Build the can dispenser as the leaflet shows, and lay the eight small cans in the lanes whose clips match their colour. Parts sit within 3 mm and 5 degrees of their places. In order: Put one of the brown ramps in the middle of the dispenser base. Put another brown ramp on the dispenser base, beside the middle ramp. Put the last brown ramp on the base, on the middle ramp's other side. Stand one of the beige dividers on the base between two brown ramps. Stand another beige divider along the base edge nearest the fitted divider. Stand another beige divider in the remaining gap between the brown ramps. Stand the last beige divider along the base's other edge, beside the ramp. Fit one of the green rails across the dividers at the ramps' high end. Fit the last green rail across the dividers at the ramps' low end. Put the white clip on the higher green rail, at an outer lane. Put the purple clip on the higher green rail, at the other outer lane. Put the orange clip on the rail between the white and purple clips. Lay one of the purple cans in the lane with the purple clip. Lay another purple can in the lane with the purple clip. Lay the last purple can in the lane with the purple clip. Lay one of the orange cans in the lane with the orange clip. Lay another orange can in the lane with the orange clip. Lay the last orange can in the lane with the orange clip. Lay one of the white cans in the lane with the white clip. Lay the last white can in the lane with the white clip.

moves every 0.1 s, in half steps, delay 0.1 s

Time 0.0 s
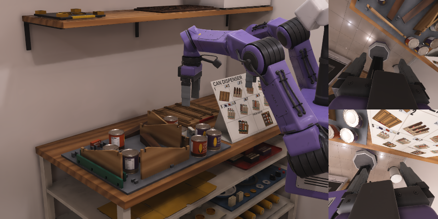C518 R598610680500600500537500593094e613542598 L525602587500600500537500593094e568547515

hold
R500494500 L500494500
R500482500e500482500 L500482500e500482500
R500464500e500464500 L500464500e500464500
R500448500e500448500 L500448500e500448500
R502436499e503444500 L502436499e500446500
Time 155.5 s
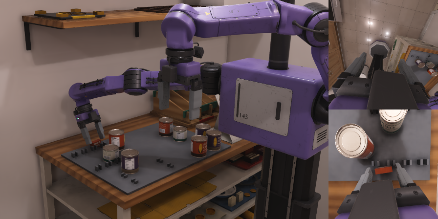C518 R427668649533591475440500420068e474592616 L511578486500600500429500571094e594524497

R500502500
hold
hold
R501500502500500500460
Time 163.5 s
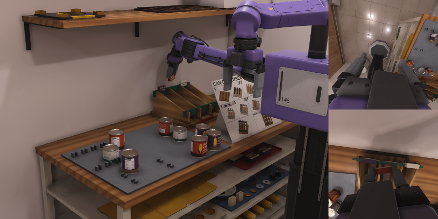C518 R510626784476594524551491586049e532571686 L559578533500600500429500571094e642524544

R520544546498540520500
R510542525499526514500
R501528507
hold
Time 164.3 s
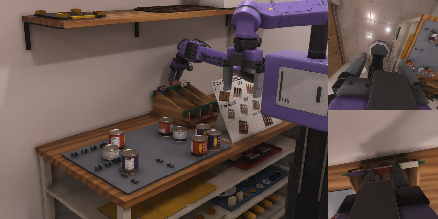C518 R513634791471591529570500571049e535575692 L559578533500600500429500571094e642524544

R500502500
R499504498
R499510498
R499516498
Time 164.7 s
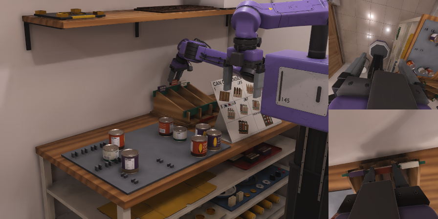C518 R513635792471591529570500571049e535575692 L559578533500600500429500571094e642524544

R500520500
R500520500
R502520499
R502518499
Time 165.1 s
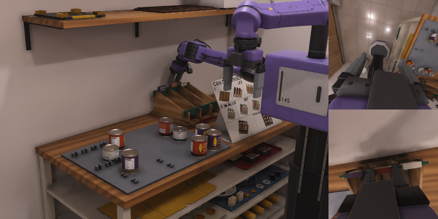C518 R513638791471591529570500571049e536576693 L559578533500600500429500571094e642524544

hold
hold
hold
hold
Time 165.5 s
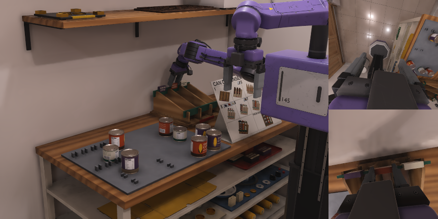C518 R513640791470591529570500571049e536576693 L559578533500600500429500571094e642524544

R500502500500500500511
hold
hold
hold
hold
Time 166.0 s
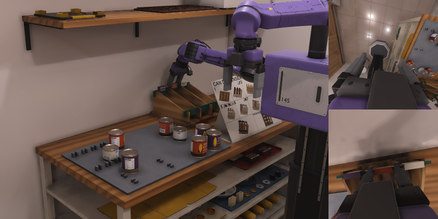C518 R513640791470591529570500571060e536576693 L559578533500600500429500571094e642524544

hold
R500494500
R501476502
R499458496498502501500
R493452470495504504500
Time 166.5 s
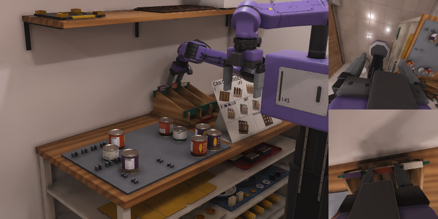C518 R513638792471591529570500571060e536576693 L559578533500600500429500571094e642524544

R485458435491506508526e468468446
R475474396485510510500
R468488365479514512500
R464498350473516512500
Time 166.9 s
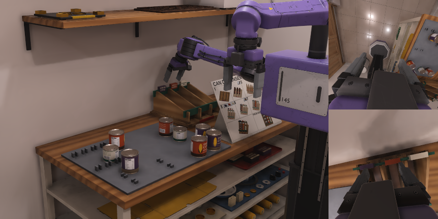C518 R510632780467591526573507568086e531571685 L559578533500600500429500571094e642524544

R463502343470518514500
R463502343466520515500e486444405
R465502342463522515500e494446409
R465500342457522515500e503448417
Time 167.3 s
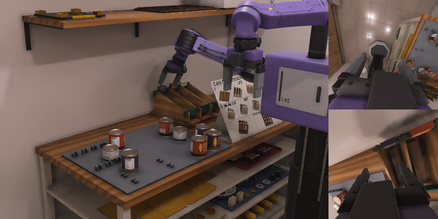C518 R503632753461591514579525556086e526560667 L559578533500600500429500571094e642524544

R463500340456522513500e513444422
R465500342453524513500e521444428
R463498340452524511500e527442433
R465498342451524510500e532444442
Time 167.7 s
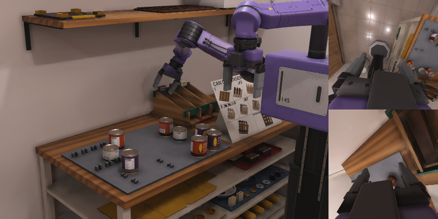C518 R497632726454589498583544536086e527551652 L559578533500600500429500571094e642524544

R462496342450524508500e536446449
R463498340448524507500e539448457
R463496340446524504500e540450464
R465496342444522502500e541454471
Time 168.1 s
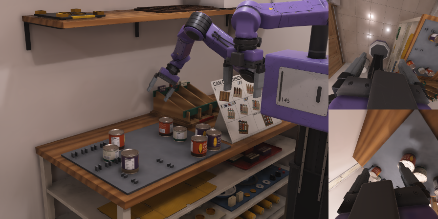C518 R491631699448583480583554508086e533542642 L559578533500600500429500571094e642524544

R465494342446520501500e540458480
R465496342445520499500e538462486
R465494342445518496500e535466492
R465494342445518494500e528472500
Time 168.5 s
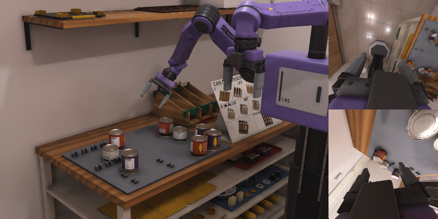C518 R485630672444573461583553480086e540534637 L559578533500600500429500571094e642524544

R465494342447516492500e524476504
R466494341447514492500e516482507
R468494342448512491500e510490509
R466492344451510491500e503496510
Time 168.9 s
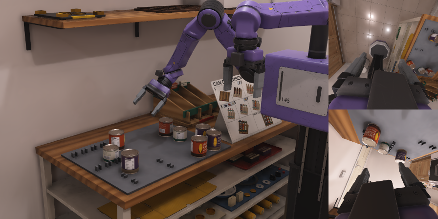C518 R478630645442561446581539457086e545530636 L559578533500600500429500571094e642524544

R467494345454508489500e496502508
R467500345457508489500e484512506
R469510347459506488500e471524503
R469532357463504489500e456544500
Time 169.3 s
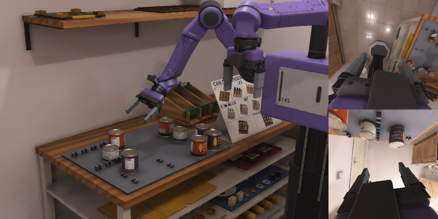C518 R473629618443548434581521445086e545530637 L559578533500600500429500571094e642524544

R472552372468502490500e445562499
R479572406474502491500e437576503
R486580436479502494500e438580507
R494572468485502494500e451570510
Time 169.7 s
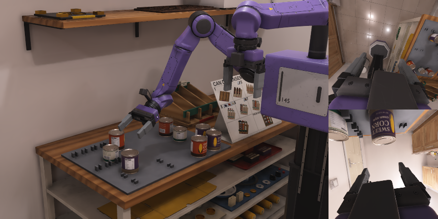C518 R468638597444539427581505441086e536539637 L559578533500600500429500571094e642524544

R498554488490502498500e466552510
R502530499
hold
hold
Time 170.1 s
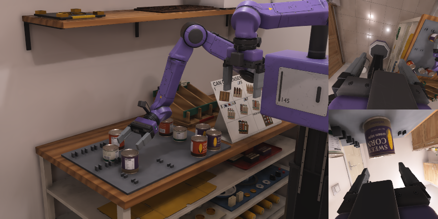C518 R467647595444536425580500440086e529549639 L559578533500600500429500571094e642524544

hold
hold
R502526499499500498500
R503554497
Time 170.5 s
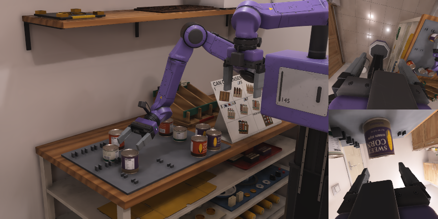C518 R467647595444536425580500440086e529550639 L559578533500600500429500571094e642524544

R503582497
R502588499e467576517
R501578502e473570517
R501560502e482554513
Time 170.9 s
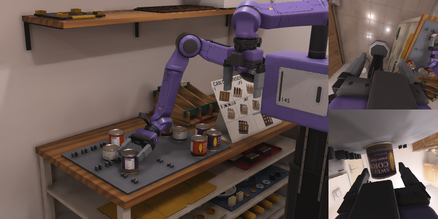C518 R468661594444535425580500440086e524559640 L559578533500600500429500571094e642524544

R503534500
R503516500
hold
hold
